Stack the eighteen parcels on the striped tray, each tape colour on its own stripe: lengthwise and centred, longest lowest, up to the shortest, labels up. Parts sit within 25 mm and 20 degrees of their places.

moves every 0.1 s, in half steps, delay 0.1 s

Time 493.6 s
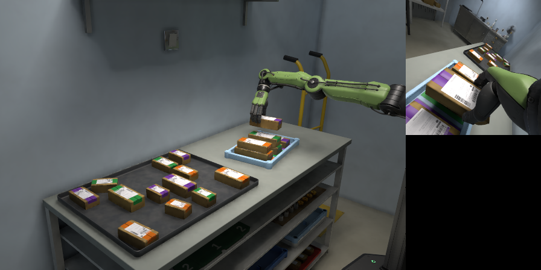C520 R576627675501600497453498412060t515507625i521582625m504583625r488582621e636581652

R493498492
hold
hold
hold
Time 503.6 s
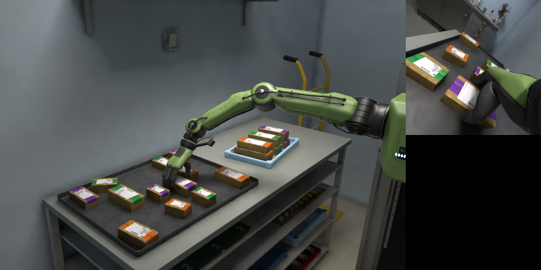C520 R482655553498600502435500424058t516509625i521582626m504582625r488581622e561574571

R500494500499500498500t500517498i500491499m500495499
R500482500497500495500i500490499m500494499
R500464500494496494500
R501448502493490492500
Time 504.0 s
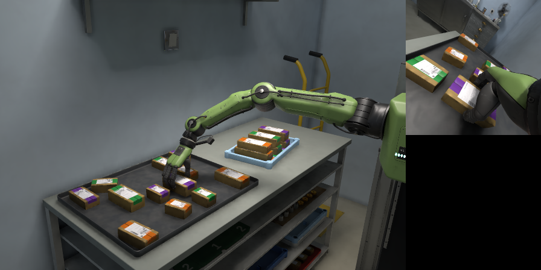C520 R482653553501600500435500424056t516511624i521582625m504582625r488582622e560574571

R506440506494482494500
R513446511498474497500
R518456513500468500500
R523462512499464503500
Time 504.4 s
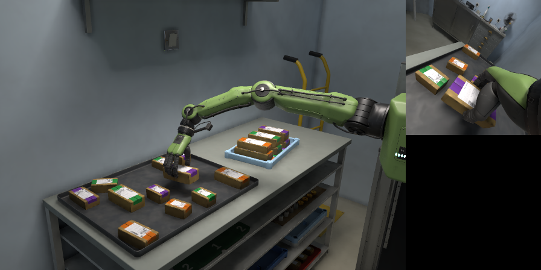C520 R484642555504600498447500415056t516510624i521582625m504582625r488582622e560572570

R523466512499464503500
R524468514500466504500
R523468512500468504500
R522472511499470503500
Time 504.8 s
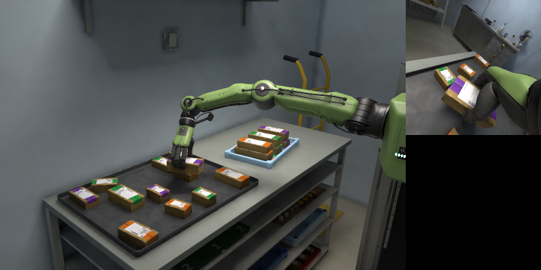C520 R489635558501600498471498404056t516510624i521582625m504582625r488582622e560571569

R518476508501474502500
R516480507501478502500
R512484505499484503500
R509488504499488503500
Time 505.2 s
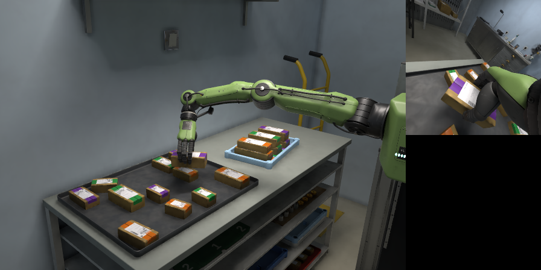C520 R492630560500600498489498401056t516510624i521582625m504582625r488582622e560571569

R506492503t499516498
R503496501502498499500
hold
R502500499500500500500
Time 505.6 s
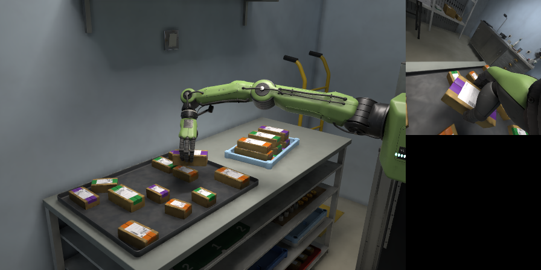C520 R493629560499600498493498400056t515510624i521581625m504582625r488582622e560571568

hold
R500498500 B497500497
B489500490
B478500480
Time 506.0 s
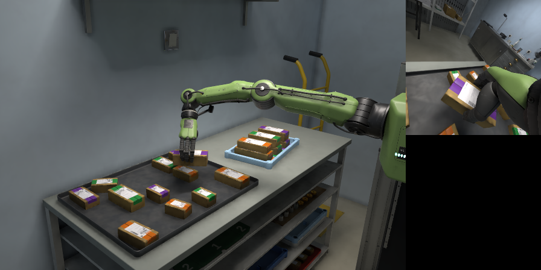C520 R493629561499600498492498400056t515510624i521581625m504582625r488582622e560571569

R506498506 B466501469
B455502458
R504498507 B446503451
R503496505 B440503447
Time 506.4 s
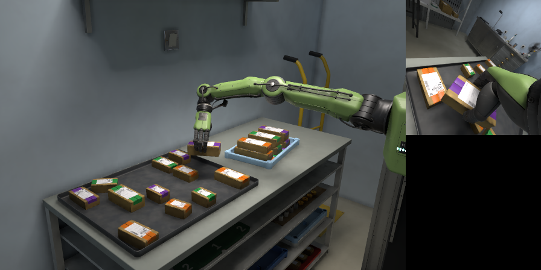C520 R509629591499600498482498402056t515510624i521581625m504582625r488582622e574571588

B436503445
B433504442
B433504441
B436504444
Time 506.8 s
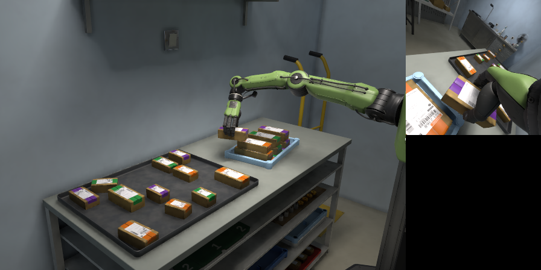C520 R544629638499600498466498406056t515510624i521581625m504582625r488582622e606571624

B440503450
B447502455
B456502463
B466501470
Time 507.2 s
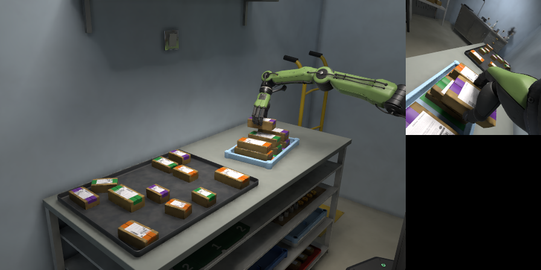C520 R581629674498600498453498412056t515510624i521581625m504582625r488582622e642571652

R495500496 B477501481
B490501491
R493500492
hold
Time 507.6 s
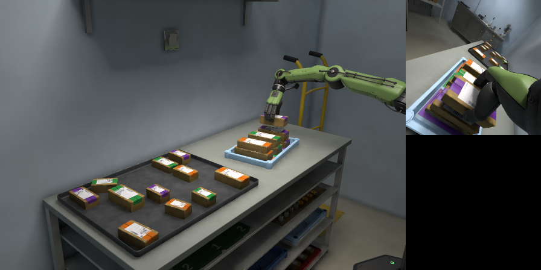C520 R595629685498600498448498414056t515510624i521581625m504582625r488582622e658571662

hold
hold
hold
hold
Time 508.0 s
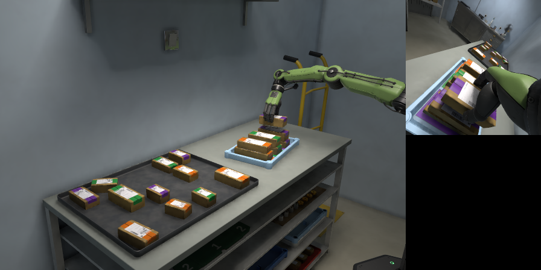C520 R594629684498600499448498414056t515510624i521581625m504582625r488582622e657571661

hold
R506512503 B500500500
R511524508501500502500
R510530506
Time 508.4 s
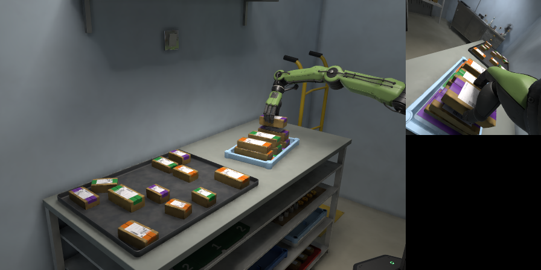C520 R594630684498600499448498414056t515510624i521581625m504582625r488582622e657571662

R504528503501500502500
R502520499
R502512499
R502506499
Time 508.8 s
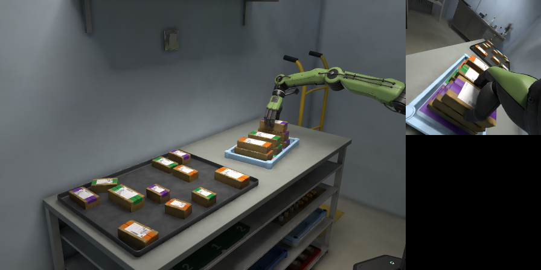C520 R595636685497600499448498414056t515510624i521581625m504582625r488582622e659573663

R500504500
R500504500500500500500
hold
Rt501512499i499493499m501496499
R500502500t500504500i500498500m500499500r500499500
Rt500499500i500501500m500501500r500501500
R500500500t500498500i500502500m500502500r500503500
R500496500t500497500i500503500m500503500r500504500
R500482500499500498500t500496500i500504500m500504500r500505500
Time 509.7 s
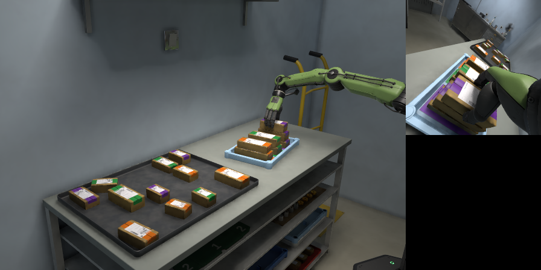C520 R595636685497600500449498414060t515508624i521583625m504583625r487583622e659573663

R499466498t500492500i500509500m500509500r500509500
R495446496496500497500t500494500r500508500e491486491
R492434490494504494500
R481438474490514490500
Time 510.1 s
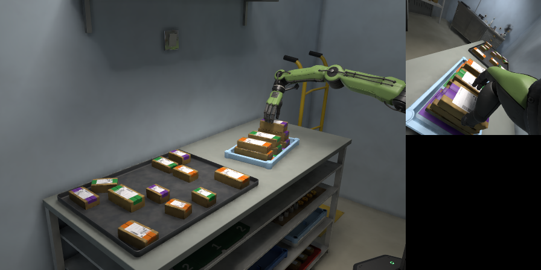C520 R595628684499600498448497415076t515501624i521592625m504592625r487593622e658570662

R466446455488522486500
R464474444487526484500
R463496443487530484500
R466516443485530485500
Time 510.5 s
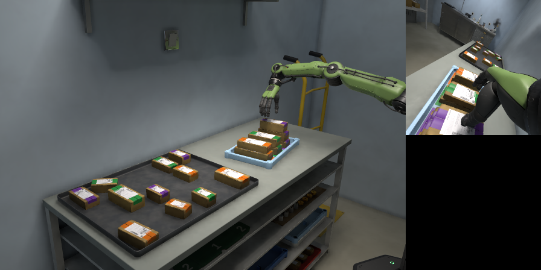C520 R589619675508599489435496424077t515500624i521593625m504593625r487594622e655566659

R469528444487530484500
R475534447488528486500
R480536452490524487500
R488534461492520490500
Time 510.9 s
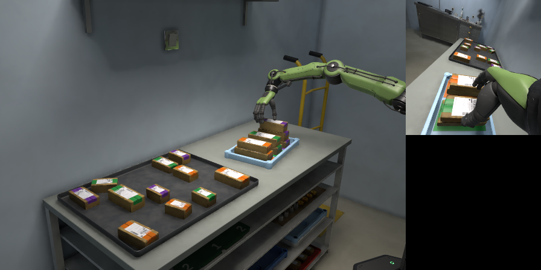C520 R583624664514596478421498438077t515500624i521593625m504593625r487594622e654564658

R491532468493516492500
R495528478494514494500
R497522483498510497500
R500512491499504498500
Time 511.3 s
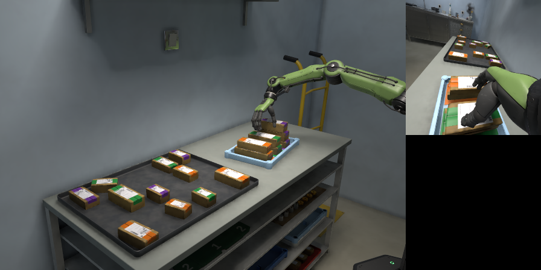C520 R581631657518594471413501450077t515500624i521593625m504593625r487594622e655565658

hold
hold
B501500501
B505500509
B513500524
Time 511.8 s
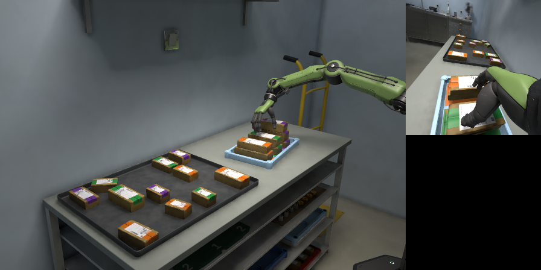C520 R581632656518594470413501451077t515500624i521593625m504593625r487594622e655565658

R495500496 B522501541
R493502492 B530501555
B535502563
R500500496 B537502567
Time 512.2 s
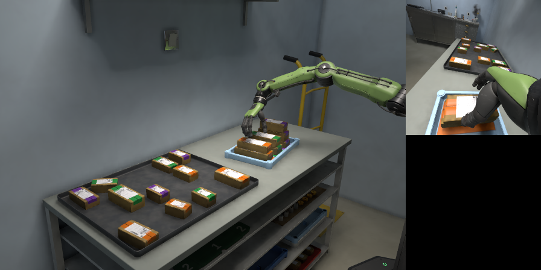C520 R564632634521594472419501441077t515500624i521593625m504593625r487594622e637565645

B536502566
B534502561
B528501552
R501498502 B520501537
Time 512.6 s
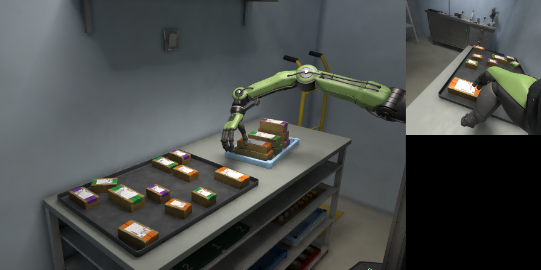C520 R539633590526594477432501427077t515500624i521593625m504593625r487594622e609565615

B511500521
R504496507
R502498508
hold
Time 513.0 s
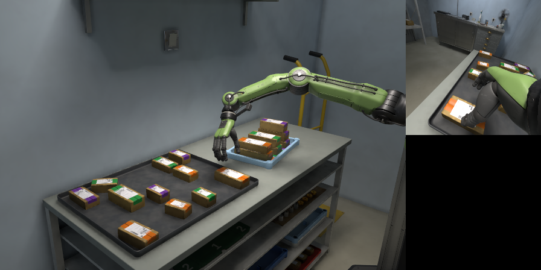C520 R532632573528594480438501422077t515500624i521593625m504593625r487594622e600565603

hold
hold
hold
hold
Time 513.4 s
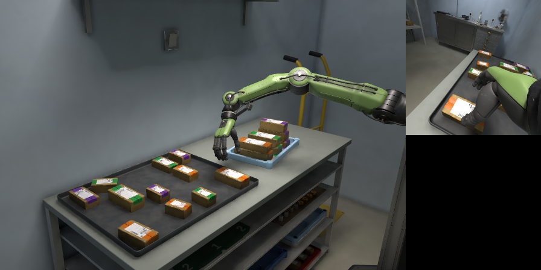C520 R533632574527594479437501422077t515500624i521593625m504593625r487594622e600565604

R503524496502500503500
R503550494504502507500
R505566493505504509500
R506568494508504510500
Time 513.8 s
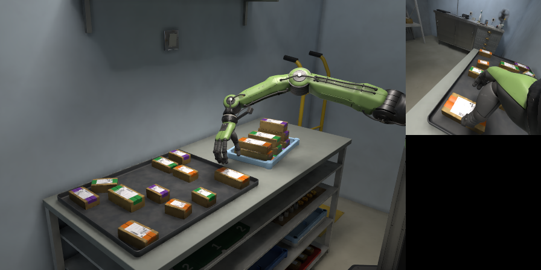C520 R533637574525595480437501422077t515500624i521593625m504593625r487594622e601566604

R506562494509504511500
R504554495509504511500
R504542495508504510500
R503532498507502508500
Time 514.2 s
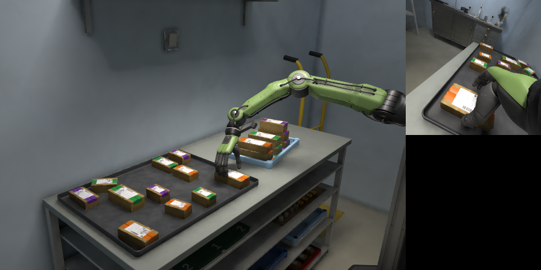C520 R534650573519597484435500424077t515500624i521593625m504593625r487594622e601569606

R503522498
R503514498503502505500
R501508497
hold
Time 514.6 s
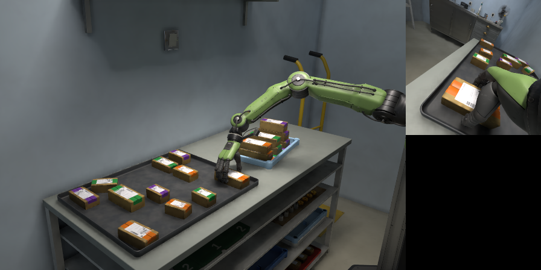C520 R534656572514598488434500425077t515500624i521593625m504593625r487594622e601569607

hold
hold
Rt500506500i500496500m500496500r500496500
Ri500495500m500495500
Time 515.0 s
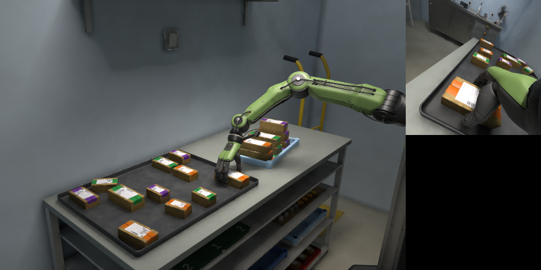C520 R534657572513599489433500425077t515501624i521593625m504593625r487594622e601569607

Rt500506500i500495500m500495500r500496500
Rt500506500i500495500m500495500r500496500
Rt500505500i500495500m500495500r500495500
Rt500505500i500495500m500495500
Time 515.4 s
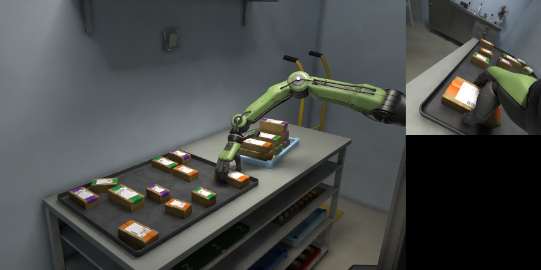C520 R534657572513599489433500425063t515508624i521586625m504586625r487588622e601569607

Rt500501500i500499500m499500500r500495500
Rt500507500i500497500m500499500r500494500
Rt501513500i500494500m500498500
Rt501518499i500491500m500496500r500498500
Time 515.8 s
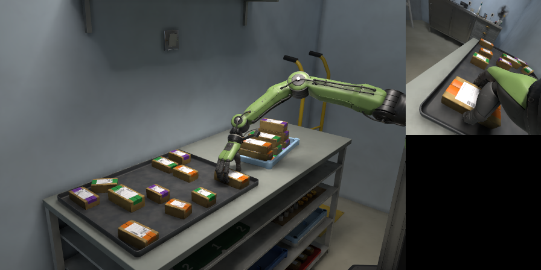C520 R534657572513599489433500425062t515508624i521585625m504585625r487584622e601569607

R500498500
R500488500498498497500t500517498i500490499m500495499
R499474503494496494500
R496456509492496490500
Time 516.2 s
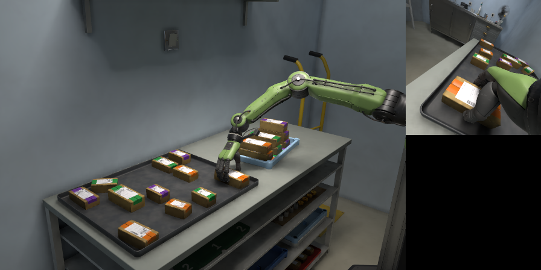C520 R534656572514598488434500425059t516511625i521584626m504584625r487584622e601569607

R494444522492494490500
R492442548494490494500
R494446575497488499500
R497452589499488503500
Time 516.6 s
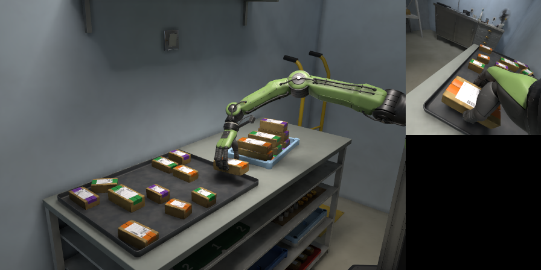C520 R533644579520597484438499421058t516511624i521584625m504584625r487584622e601569607

R502456590502488503500
R507462583503490505500
R510466575503490505500
R512472562503492505500
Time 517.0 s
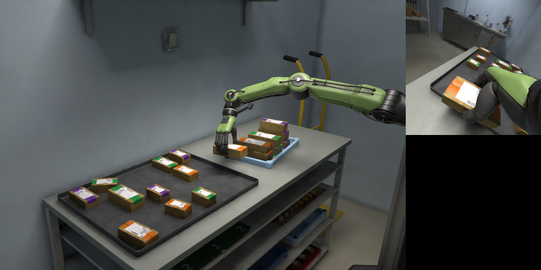C520 R533636596518597486444498417058t515510624i521584625m504584625r487584622e603571609

R512476550502494503500t499517499i500491500
R509484536504496503500
R506488524
R504494511
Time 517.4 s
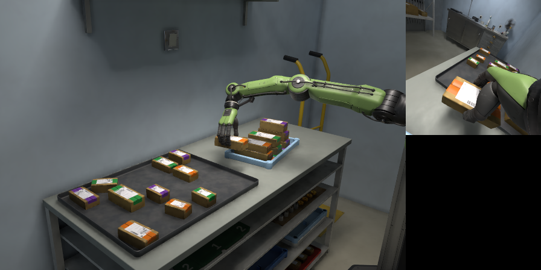C520 R536631608515598488448498414058t515510625i521584625m504584625r487584622e603573611

R502498503500498500500
hold
R501498497500500500500
B499500500
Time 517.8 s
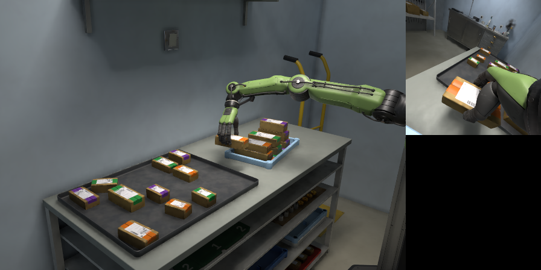C520 R536631609515598489449498414058t515511625i521584626m504584625r487584622e603573611

R500498500 B492500499
B478500498
R504498503 B462500497
B450500495
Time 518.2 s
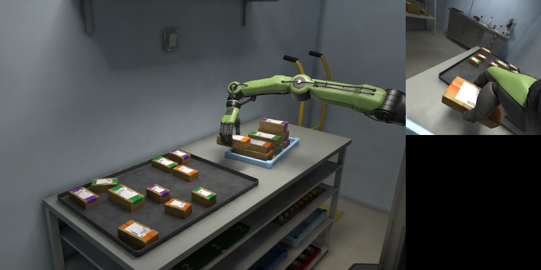C520 R539631612516598489449499414058t515511625i521584626m504584625r487584622e606573613

B444500495
B443501495
B447501496
B456500498
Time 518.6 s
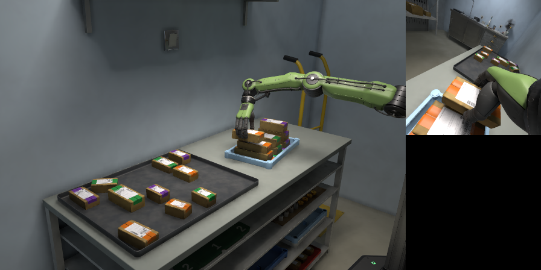C520 R558631632515598489448498415058t515511625i521584626m504584625r487584622e623573630

B470500500
B486500499
hold
hold
